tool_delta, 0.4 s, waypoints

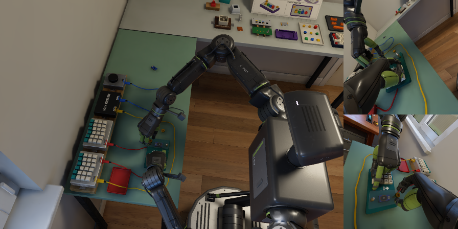R -45 1084 574, -2 100 -5, -66 -5 -75, 20, tips 15 29 124, 23 65 125, 6 65 125, -10 39 65, -22 39 59. L -1 1128 470, 1 99 11, -5 11 -99, 0, tips 33 -78 94, 28 -110 121, 6 -40 64, -10 -38 59, -22 -38 55. Base. Camera 1140, 4 84 55, 100 -4 0

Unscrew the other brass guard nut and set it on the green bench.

R503500501501499537499t500500500i500499500m500500500r500501500l500500501 L499505511494500500500t500499500i498516504r500500500l500500500 B500500500
